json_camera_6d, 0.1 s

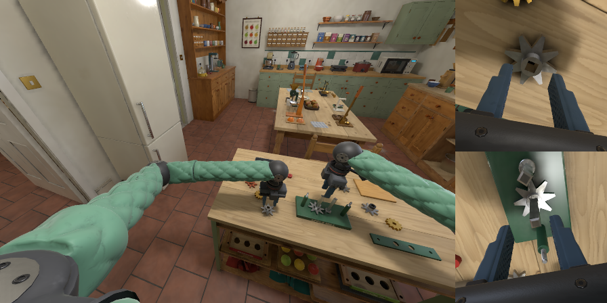R 439 176 689, 1 81 58, -29 56 -78, 40. L 202 248 747, 1 81 58, 99 6 -10, 40. Base. Camera 1500, 0 -81 -58
{"right": {"position": [0.439, 0.176, 0.689], "rotation": [0.958, 0.162, -0.236, -0.286, 0.561, -0.777], "gripper": 0.040}, "left": {"position": [0.202, 0.248, 0.747], "rotation": [0.118, -0.579, 0.806, 0.993, 0.062, -0.101], "gripper": 0.040}, "base": [0.000, 0.000, 0.000]}

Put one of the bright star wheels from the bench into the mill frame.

{"right": {"position": [0.466, 0.146, 0.689], "rotation": [0.958, 0.162, -0.237, -0.286, 0.559, -0.778], "gripper": 0.040}, "left": {"position": [0.202, 0.248, 0.746], "rotation": [0.118, -0.580, 0.806, 0.993, 0.060, -0.102], "gripper": 0.040}, "base": [0.000, 0.000, 0.000]}
